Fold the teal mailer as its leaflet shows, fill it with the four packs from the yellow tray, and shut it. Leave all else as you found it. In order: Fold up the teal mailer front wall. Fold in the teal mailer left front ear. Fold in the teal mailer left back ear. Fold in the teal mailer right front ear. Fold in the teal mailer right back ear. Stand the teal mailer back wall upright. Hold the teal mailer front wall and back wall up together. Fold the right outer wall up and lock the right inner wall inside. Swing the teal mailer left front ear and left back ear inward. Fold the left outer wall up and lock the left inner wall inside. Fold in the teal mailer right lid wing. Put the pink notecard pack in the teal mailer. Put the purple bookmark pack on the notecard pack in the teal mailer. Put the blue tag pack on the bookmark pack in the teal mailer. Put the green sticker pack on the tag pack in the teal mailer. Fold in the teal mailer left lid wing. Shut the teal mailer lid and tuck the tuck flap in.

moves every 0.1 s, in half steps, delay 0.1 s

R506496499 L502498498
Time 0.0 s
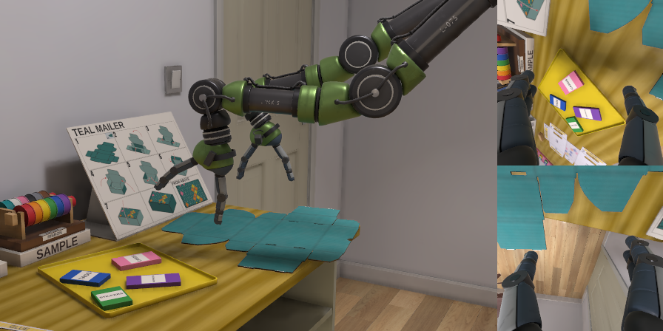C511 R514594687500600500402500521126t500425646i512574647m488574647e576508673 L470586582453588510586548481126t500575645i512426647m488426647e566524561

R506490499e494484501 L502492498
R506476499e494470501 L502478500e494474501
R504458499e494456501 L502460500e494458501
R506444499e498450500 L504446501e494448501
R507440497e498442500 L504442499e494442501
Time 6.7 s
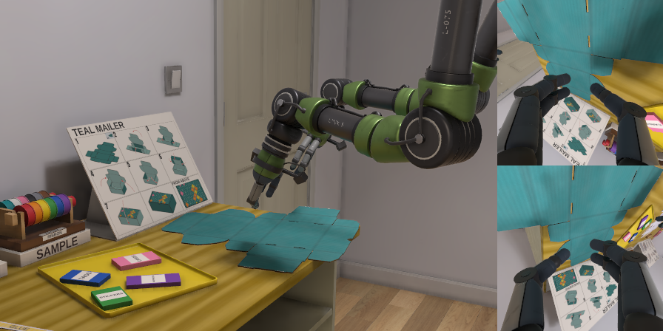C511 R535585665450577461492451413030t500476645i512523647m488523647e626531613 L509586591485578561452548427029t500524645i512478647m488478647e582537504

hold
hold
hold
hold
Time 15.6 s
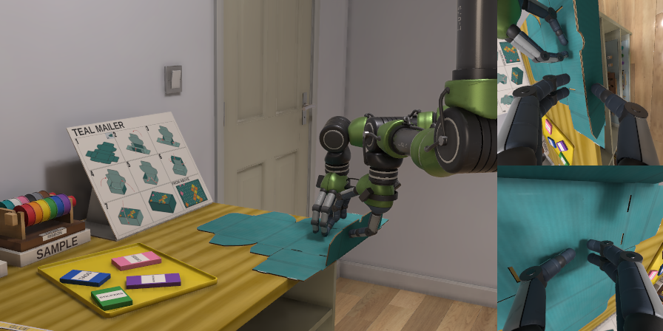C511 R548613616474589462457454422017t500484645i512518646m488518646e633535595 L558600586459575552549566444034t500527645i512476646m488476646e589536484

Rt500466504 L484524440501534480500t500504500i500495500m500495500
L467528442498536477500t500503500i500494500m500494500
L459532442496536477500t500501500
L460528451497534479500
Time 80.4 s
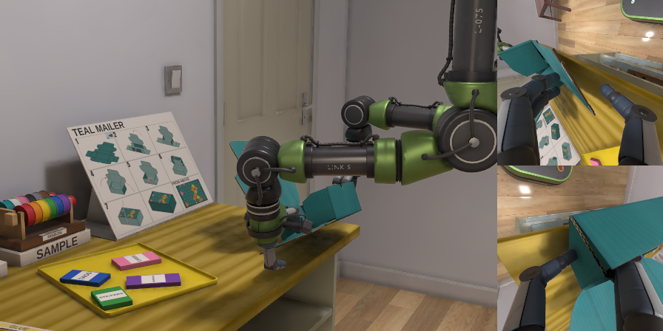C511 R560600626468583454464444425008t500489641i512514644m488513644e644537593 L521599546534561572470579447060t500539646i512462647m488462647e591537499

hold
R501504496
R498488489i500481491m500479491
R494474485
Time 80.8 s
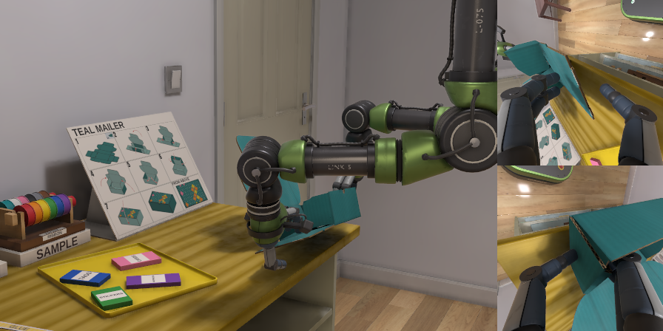C511 R559602626467583454464444425007t500489641i512514644m488513644e644537593 L521599546534561572470579447060t500539646i512462647m488462647e591537499

R491460478
R490454476
R491454478 L502498498
R493464481498506498500
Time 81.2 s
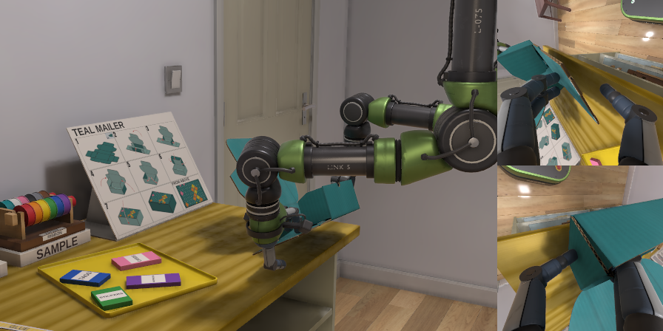C511 R558596623468583454464444425008t500489641i512514644m488513645e644537593 L521599546534561572470579447060t500539646i512462647m488462647e591537499

R492478485499520496500
R490492484499536494500
R487500480498556489500
R486504475498568488500 L503498505
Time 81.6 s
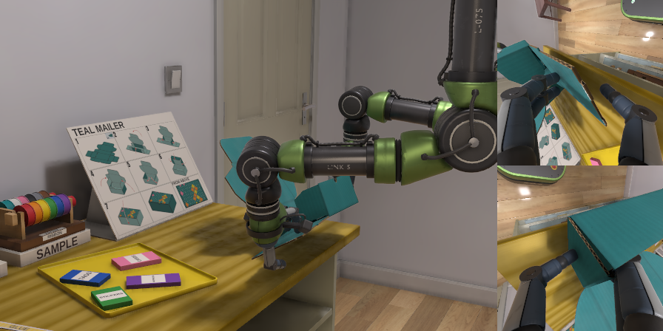C511 R556593620465584458454446430008t500489641i512513644m488514645e644537592 L521599546534561572470579447060t500539646i512462647m488462647e591537499

R486504475496576485500t500521490i500482492m500477489 L506498513502500502500
R486506475498578486500 L508498528505500505500t500499500i500501500m500501500
R484508477498578486500m500476487 L509500542507502507500t500495499i500505499m500504499
R485524479498568488500i500480490m500480489 L510498552507502509500t500493499i500506499m500505499
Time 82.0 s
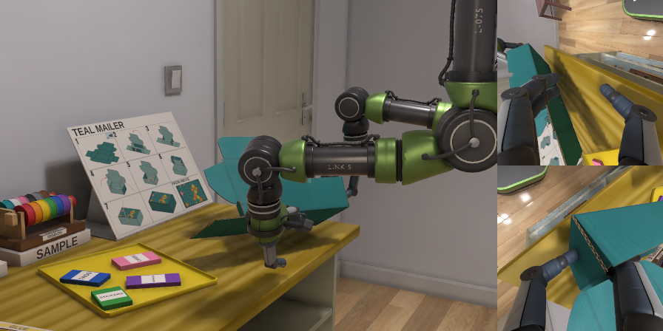C511 R553594617458587473426450455007t500489641i512514645m488512645e644537592 L522599549533560573469580448059t500539645i512463647m488463647e591537499

R483546483497548491500 L511498559507502509500t500497500i500503500m500503500
R484568485499530496500 L512498561507502509500t500496501i500504501m500504501
R484582489498514498500 L512498561509502510500t500496501i500504501m500504501
R489582492 L512500561507502509500t500495500i500505500m500505500
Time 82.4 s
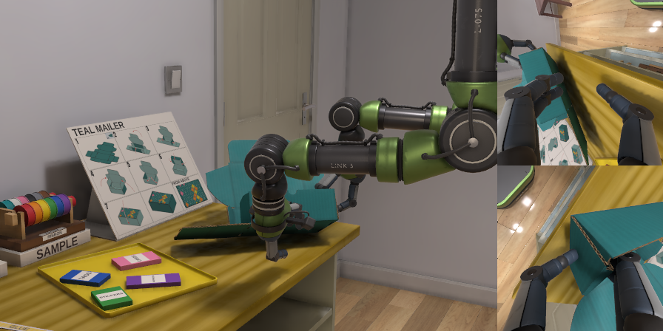C511 R550601614457589484414454477007t500490641i512514645m488513644e641537592 L523599558532559574464580451048t500533645i512468647m488467647e592537498

R492574497 L510500562507502507500t500495500i500505500m500505500
R498560498 L509504566505502507500t500495500i500505500m500507500
R500546500t500518491i500478488m500479491 L509506568t500495500i500505500
R504538501t500518490i500479490m500480492 L510508564t500495500i500505500m500505500
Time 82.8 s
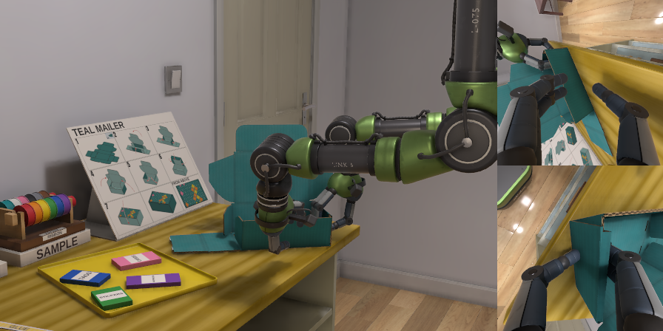C511 R549611613457589485414454478005t500493639i512516646m488515644e638536593 L524599568530558576460580454035t500526646i512474647m488474647e591537497

R504540501 L507510556t500498500i500502500m500502500
R502540500t500515493m500478491 L503508541t500496499i500503499m500504499
L498506526t500498500i500503500m500503500
Rt500511496 Lt500497499i500503499m500503499
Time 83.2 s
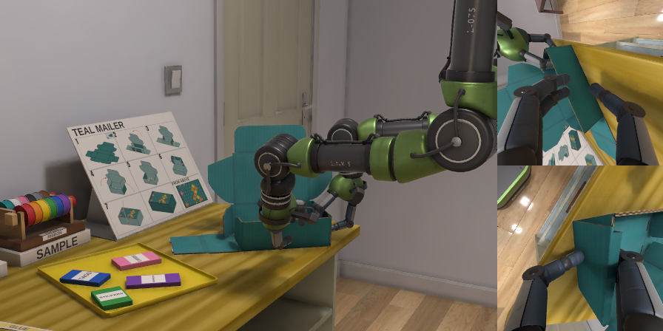C511 R549613613456588485414453479004t500498635i512519646m488518645e638536593 L526601576530558576460580455027t500522645i512478646m488478646e588537498

Lt500493498i500505499m500505499
Lt500499500i500501500m500501500
Lt500496499i500503499m500503499
Lt500504502i500498501m500498501
Lt500503501
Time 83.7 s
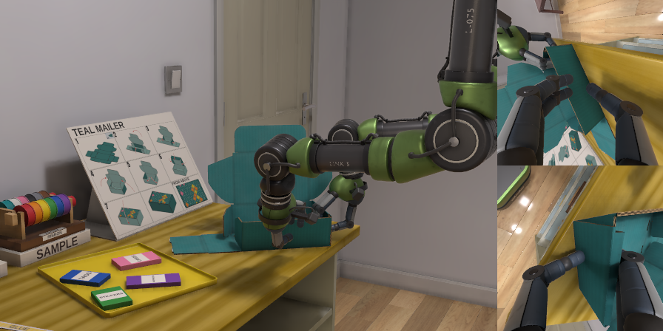C511 R549613613455588485414453479003t500498635i512519646m488518645e638536593 L526601577530558576460580455018t500517644i512482646m488482646e588537499

L495502503i500498501
L493504505
L491504505
hold
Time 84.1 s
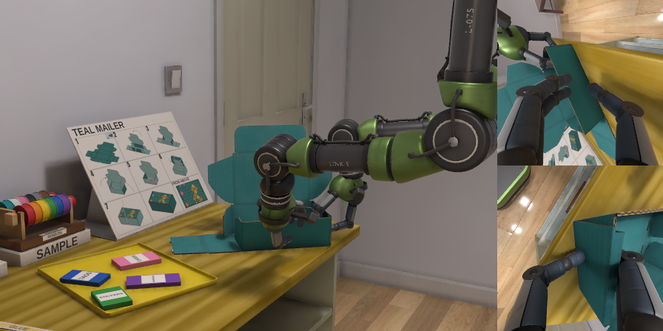C511 R549613613455588485414453479003t500498635i512519646m488518645e638536593 L526601577530558576460580455024t500521645i512480647m488480647e587537499

hold
hold
R494528497502498486500 L500496498
R492526497504500476500 L507488495498500502500
R490524496506500466500 L516476487495500503500
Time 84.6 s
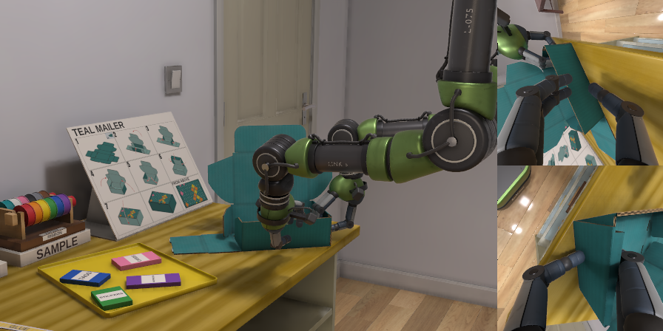C511 R549613613456589485414454479003t500498635i512519646m488518645e638536593 L525601577530558576460580455024t500521645i512480647m488480647e587537499

R488522496507500461500 L526466480491500505500t500496500i500504500m500504500
R487520496509502459500 L533456473489500506500t500498499i500502499m500502499
R487518496509502457500 L537452470489500506500t500494498i500505498m500505498
R487518496510502455500 L537450470489498506500t500499500i500501500m500501500
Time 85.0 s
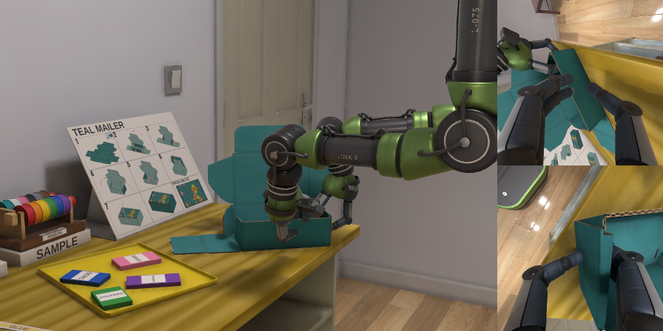C511 R549613613473596489407471479003t500496636i512517645m488516644e628534595 L529596574528562574458577452019t500519645i512482646m488482647e592537496

R487518496510500455500 L535454471489498504500t500497500i500502500m500503500
R487518494509500461500t500515494 L528462476491500503500t500502501i500498501m500498501
R489516494507496471500 L521474483493500503500t500497500i500502500m500502500
R493518495502492486500 L510484489t500500501i500501501m500501501
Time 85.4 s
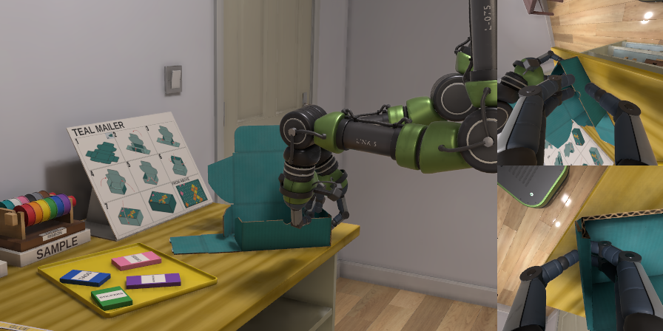C511 R548612613494600495402493479005t500492639i512513644m488513644e614529596 L535588569525567570456572447015t500516645i512484646m488484646e599536491

R500518498500488500500t500519491i500482492m500481492 Lt500498500i500501500m500502500
R502512498498490510500 Lt500501500m500500501
R504504499498492514500 Lt500501500m500499500
R502498498498496512500 Lm500499500
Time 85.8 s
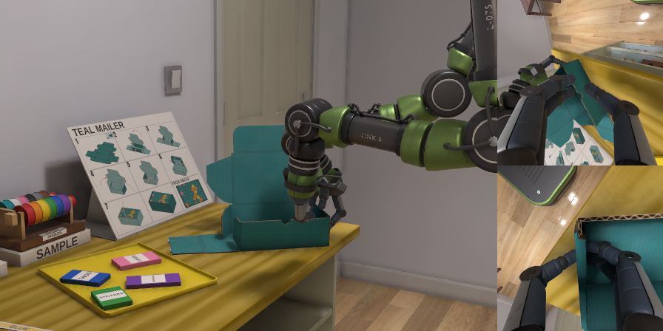C511 R547612613498600496403497475005t500491639i512513644m488512644e611528596 L536587568524568569455571446013t500515645i512485646m488485647e601536489

R504492499498496510500
R506492501499494506500
R513492506501488504500 Lm500501500
R522494512502478502500i500479490m500480490 L504500499
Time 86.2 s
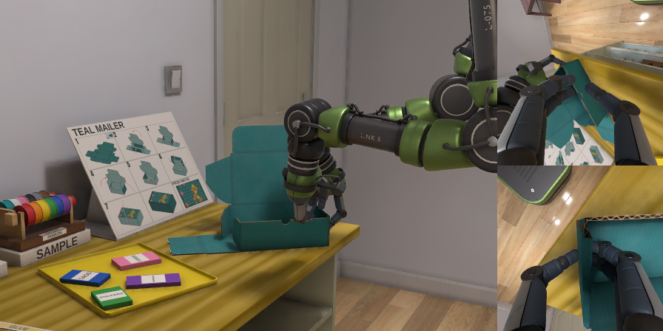C511 R547611613492600495404491473005t500492640i512515645m488513645e616530595 L536587568525568569455571446014t500516645i512485646m488484647e601536489

R534498518504468501500
R539498523505462497500
R540500527505460493500
R540500527506460491500
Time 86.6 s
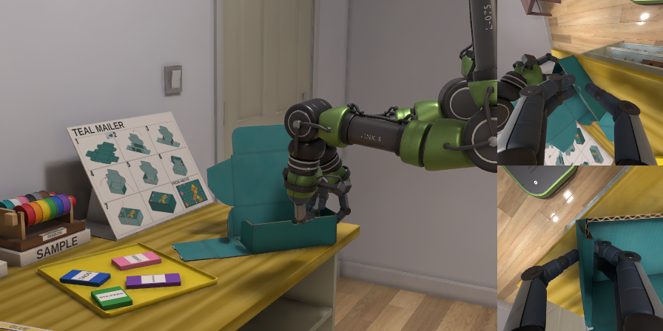C511 R551611615493600495409491459005t500492640i512514645m488514645e621532594 L536587568525568569455571446014t500516645i512485646m488485647e601536489

R542500527506460487500
R542500527504460487500
R542500527504460488500
R544500528503458492500
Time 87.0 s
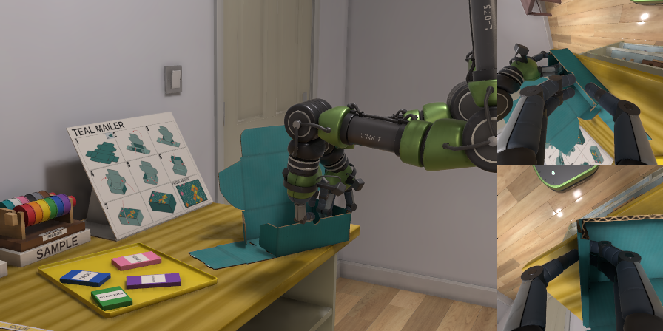C511 R557611620499600497420498440005t500492640i512514645m488513645e626534594 L536587568525568569455571446014t500516645i512485646m488485647e601536489

R542500527503456494500
R544500526503456496500
R540500525502458498500
R533500520502466498500
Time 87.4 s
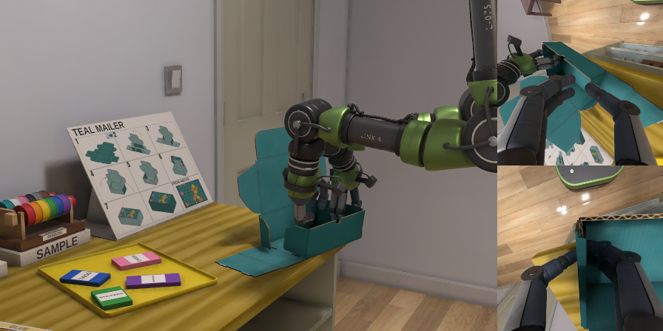C511 R564611624504600498436501423005t500492640i512514645m488513645e633535593 L536587568525568569455571446014t500516645i512485646m488485647e601536489

R524500514502474498500
R515500507
R508500503502492500500
hold
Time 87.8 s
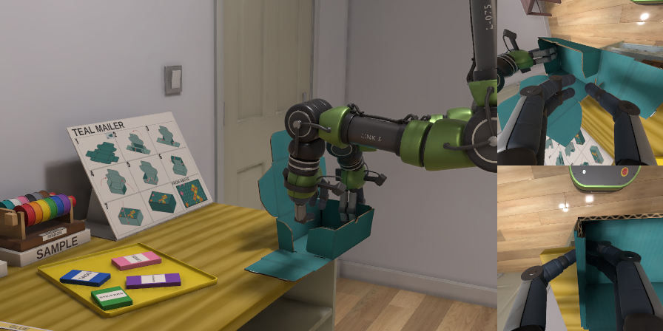C511 R568611627504600499450502414005t500492640i512514645m488513645e639537592 L536587568525568569455571446014t500516645i512485646m488485647e601536489

hold
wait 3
L504498499
R504500499 L507498497
L507498497
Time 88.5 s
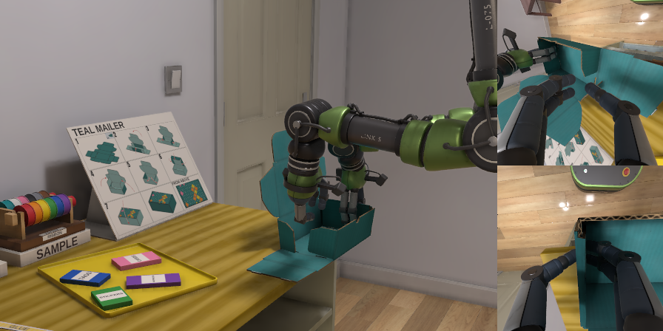C511 R568611627504600500451502413005t500492640i512514645m488513645e639537592 L536587568525568569455571446014t500516645i512485646m488485647e601536489

L507498497
hold
hold
hold
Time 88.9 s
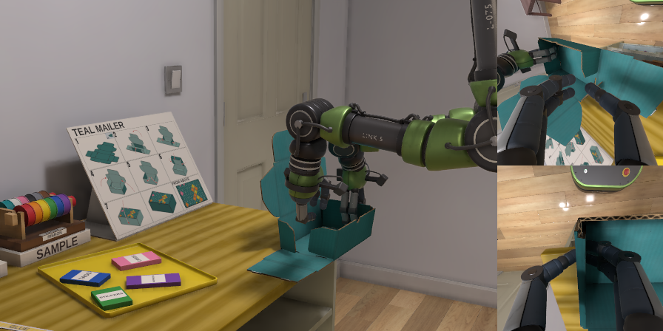C511 R569611627504600500451502413005t500492640i512514645m488513645e640537591 L537587568525568569455571446014t500516645i512485646m488485647e602535488

R502498498500498500500 L504500515494490497500
R502498498500496500500 L509502532489478492500t500498501i500503501m500502500
R502498498500494500500 L515504557480460487500t500498499i500501500m500502499
R502500500500494500500 L518504576474446484500t500497500i500502500m500503500
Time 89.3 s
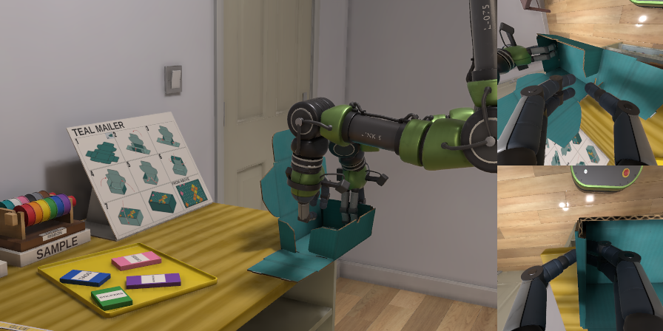C511 R569611627504600500452502412005t500491640i512514645m488513645e640537591 L538587571522570568461570441012t500515646i512486647m488486647e600536488

R500500500500494500500 L520506588469436481500t500498499
R500500500500494500500 L521508593469432481500t500495499i500504499m500504499
L521516595468432483500t500499500i500501500m500501500
R502498500502496500500 L521528595470434483500t500497499i500503499m500503499
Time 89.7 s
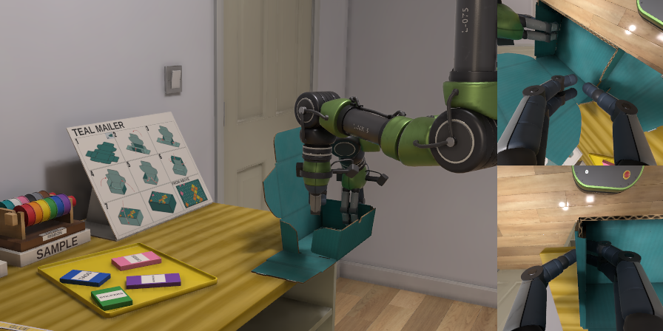C511 R569611627504600500454501411005t500491640i512514645m488513645e640537591 L540588584507579561492561421005t500511644i512488646m488489646e591537494

L518550588474440486500t500500501i500501501m500500501
L513572579477450490500t500499500i500501500m500501500
L508588560485466493500t500495498i500504498m500504498
L502594539492480497500t500500501i500501500m500500501
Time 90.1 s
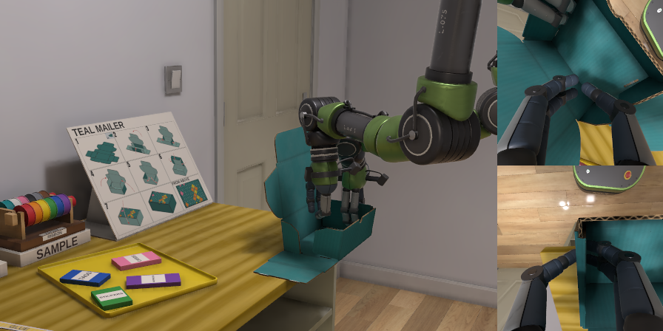C511 R569611627504600500455502411005t500491640i512514645m488513645e641537591 L542597598495587549522549416003t500510645i512490646m488490646e582537507

L499586520t500502501m500499501
L499572508
L500556502
R500500498t500514492i500484493m500485493 L502542500
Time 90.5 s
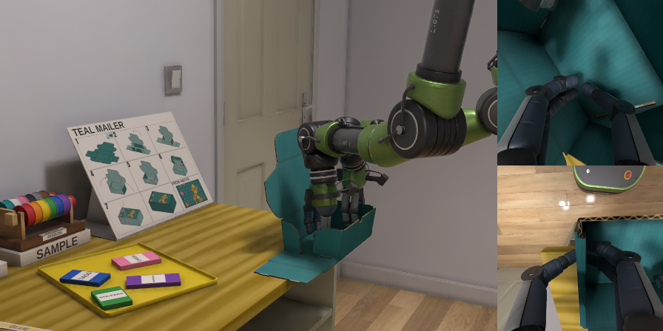C511 R569611628504600500455502410005t500491640i512514645m488513645e641537591 L542611602494588547528547416004t500511645i512490646m488490647e578536515

R500502498t500505498i500494498m500495498 L502528500
R500504498t500499500i500501500m500501500 L502520498
Rt500499500i500501500m500501500 L500516500t500504502
Lt500506504
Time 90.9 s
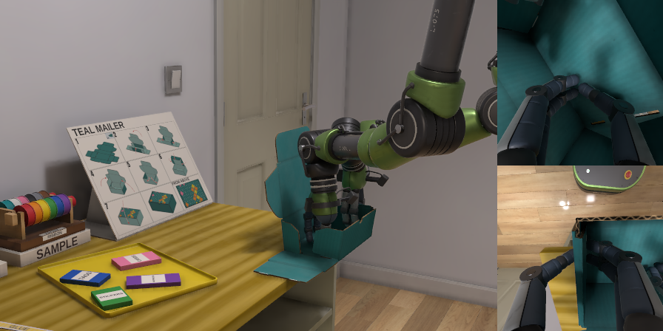C511 R569611627504600500455502410011t500488641i512517645m488515645e641537591 L542615602493588547528547416000t500506642i512490646m488490647e578536516

Lt500509505
R502504500t500502499 Lt500511506
Rt500503498 Lt500513506
L500510502t500514506
R502502500t500503499 Lt500515506
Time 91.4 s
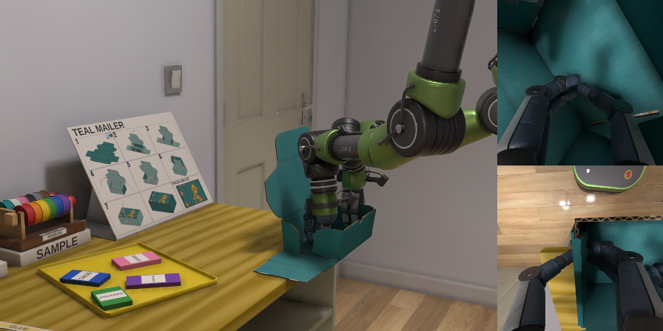C511 R569611627504600501456502410012t500488641i512517645m488516645e640537591 L542615602493588547528547416000t500505643i512490646m488490647e578536516

Rt500504499i500498499m500498499 Lt500516507
Lt500517507
Lt500518507
Rt500504499 Lt500519507
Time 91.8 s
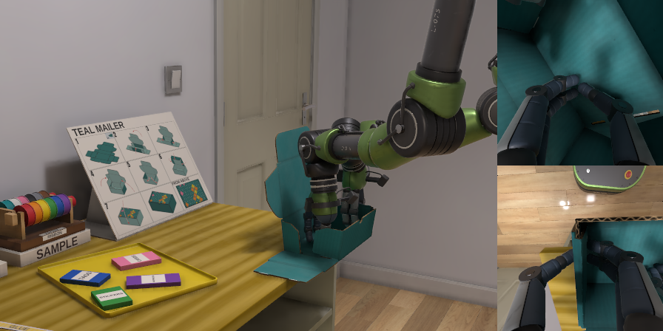C511 R569611627504600501456502410011t500489641i512517645m488516645e640537591 L542614602493588547528547416000t500506644i512490646m488490647e578536516

Lt500520507
R502500500495500503500i500497499 Lt500520507
R502500500487502508500t500504498m500497499 Lt500521506
R504500501479502515500 Lt500522506
R504500503472502522500t500505498 Lt500523506
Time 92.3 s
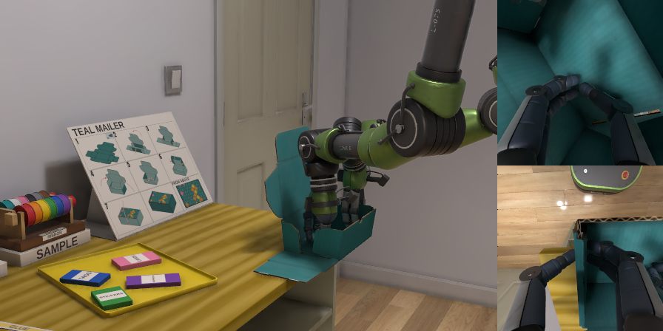C511 R569611627501600497455498411010t500489641i512517645m488516645e641537591 L542614602493588547527547416000t500507644i512490646m488490647e578536516

R504500501469502525500i500496499
R504498501467502527500 Lt500523506
R504498501465502529500m500496499 Lt500523506
R504498501465502529500 Lt500524506
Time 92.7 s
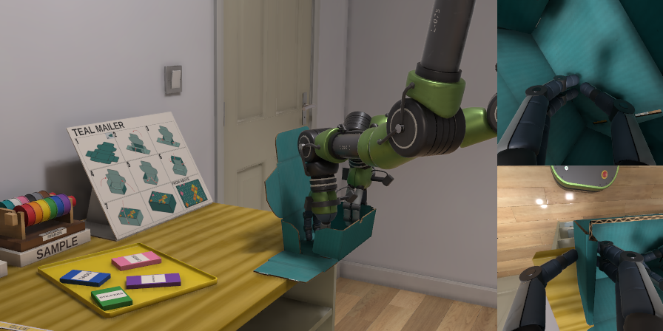C511 R569611627488597480456477413010t500489640i512517645m488516645e645537591 L542614603493588548527548416002t500509644i512490646m488490647e578536516

R504498501465504529500
R504498499465504529500i500496499 Lt500524507
R504498499467504527500t500497503i500497500m500497500 Lt500524507
R502498498469502525500t500503501i500493498m500492498 Lt500525507
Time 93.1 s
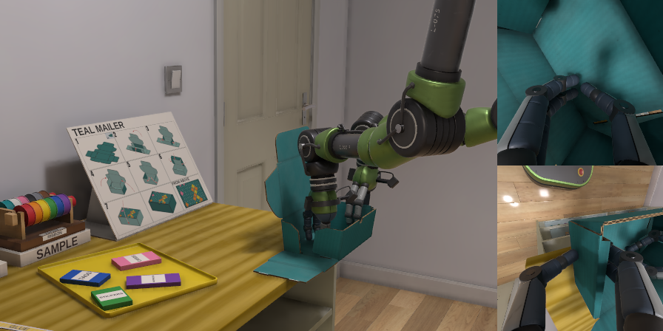C511 R569611627474589462459454421010t500489641i512517645m488516645e649537590 L542614603493588548527548416002t500510645i512490646m488490647e578536516

R502500498476502520500t500509497i500488496m500488496
Rt500511496i500490496
Rt500513495i500490496m500489495 Lt500525506
R499500496502500500500
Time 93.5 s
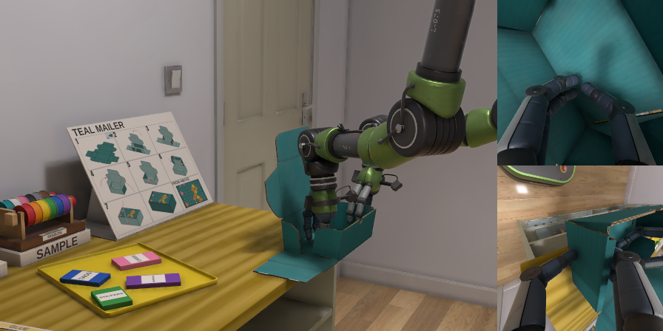C511 R570611628465581453464442427008t500489641i512514645m488513646e650537590 L542613603493588547527548416003t500510645i512490646m488490647e578536516

R499500494507500495500t500511496 L503518496
R497500493511502494500 L500510500t500526506
R499500494509502493500 L499502504
R499500496 L497494508
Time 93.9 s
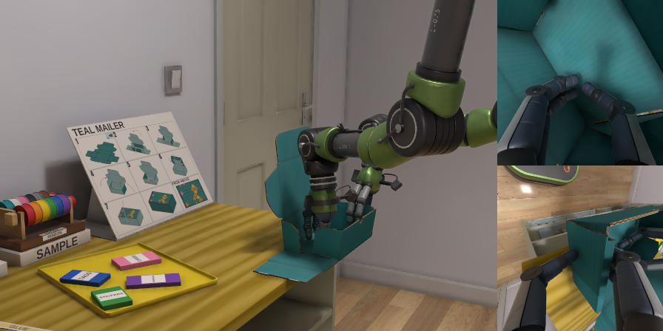C511 R570611627466583456462446425007t500489641i512514645m488513645e650537589 L542613603493588547527547416005t500512646i512490646m488490647e578536516

R499500496502500498500 L497490508
L499488508t500519504
L501480504500504500500t500514503
L508472501500508498500t500509502
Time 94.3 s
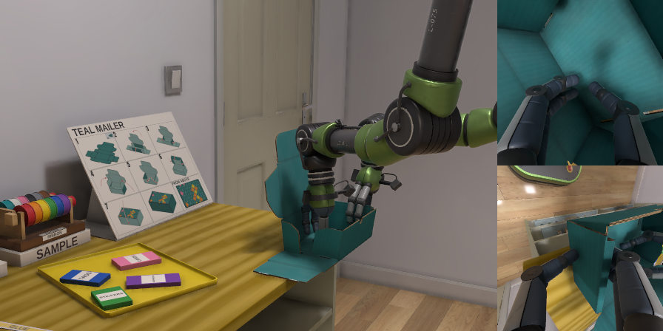C511 R570611627467585458461447424006t500490641i512514645m488513645e651538589 L541611605493588547528547416016t500524650i512490646m488490647e577535518

L513454504500518498500t500508500i500496501m500495500
Rt500511496i500490497m500488496 L518436511503528496500t500494497i500496500
L524426526506540499500t500488495i500494500m500494500
L527428543510550502500t500488496
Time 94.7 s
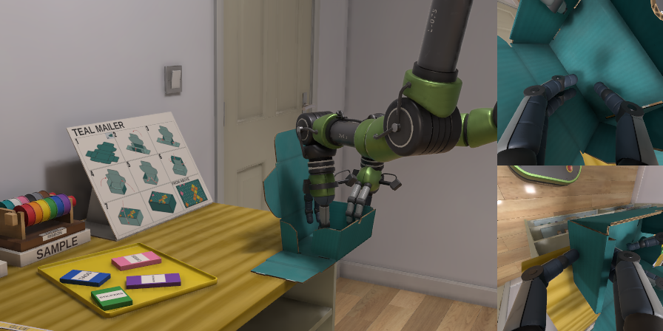C511 R569611627467585458461447424006t500491641i512514646m488513646e651538589 L543603607499588548519547414024t500528649i512487647m488487647e577535518

Rt500512495i500488496m500487495 L530434562513558504500t500495497i500495500m500495500
L530442574517562505500i500496500
L533452585519562505500
L535466595522560504500
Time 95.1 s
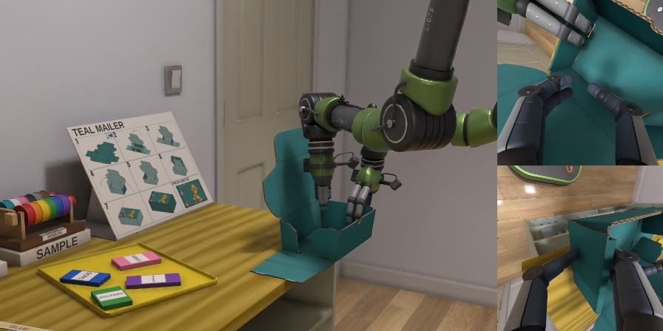C511 R569611627467585458461447424006t500491642i512514646m488513646e651537589 L548593617513584552491554416021t500520645i512482647m488482647e576534522

L536482597521554506500
L537496593519544505500
L535504579515530507500
L531508560511518508500
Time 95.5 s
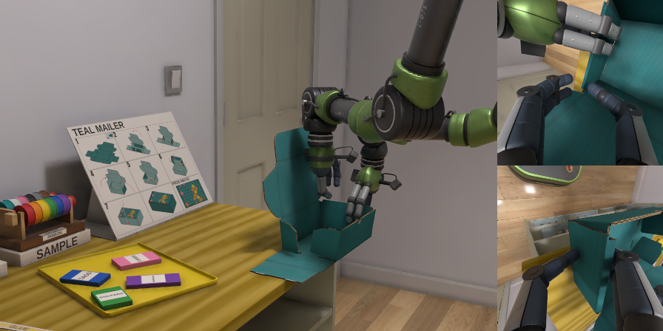C511 R569611627467585458461447424006t500491642i512514646m488513646e651537589 L554590632527579555467562428022t500520645i512481647m488481647e574531531

L522508538
hold
hold
hold
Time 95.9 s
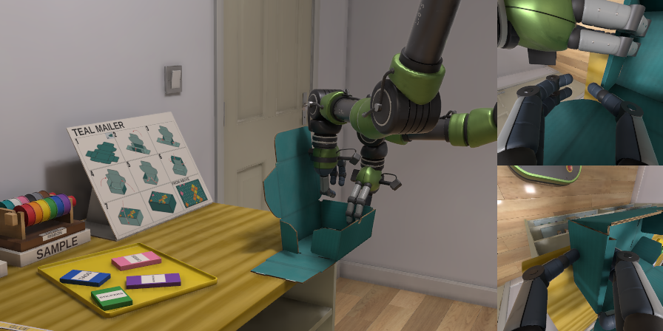C511 R569611627467585458461447424006t500491642i512514646m488513646e651537589 L557591639528578557461563433022t500520645i512481647m488481647e574529537

L500500498502500500500
hold
hold
L501508496500502500500
L501518494500504500500
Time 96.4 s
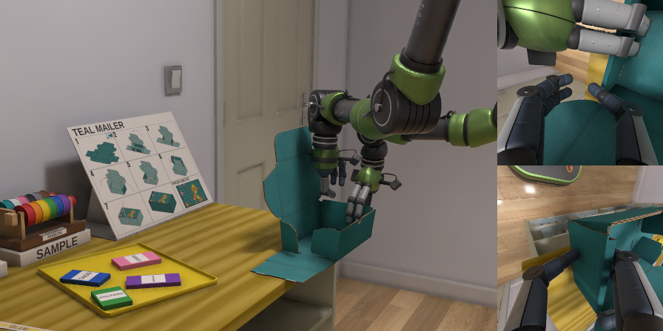C511 R569611627467585458461447424006t500491642i512514646m488513646e651537589 L557592639528577557461563433022t500520645i512481647m488481647e574529537

L499524492
L498524489
R500502498 L496524485
L494528485
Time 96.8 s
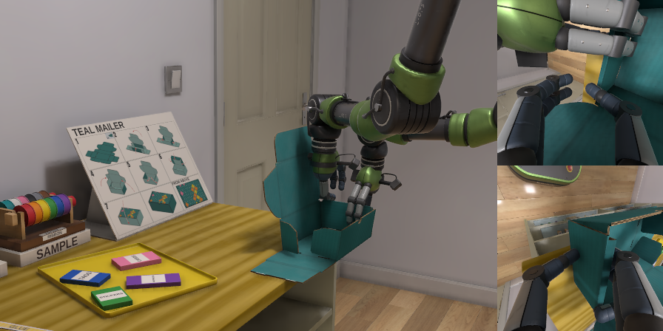C511 R569611627467585458461447424005t500491642i512514646m488513646e651537589 L557594638529577557460563434018t500516644i512481647m488481647e574529537

R500504498 L494532485t500507503
L495534483t500512504
L495536483t500516506
L495538483t500521507
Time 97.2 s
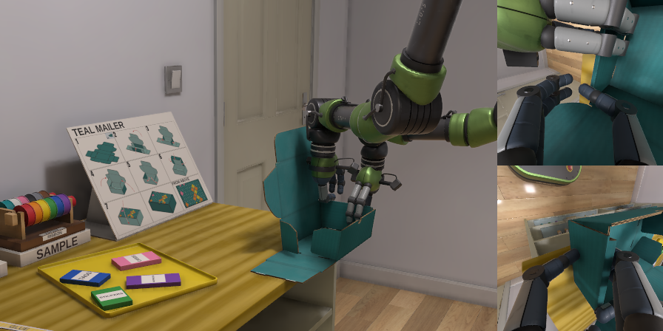C511 R569611627467585458461447424005t500491642i512514646m488513646e650537589 L556596637528577557460564434007t500505640i512481647m488481647e574529536

Lt500527509
Lt500532510
Lt500538511
Lt500542511
Lt500546511
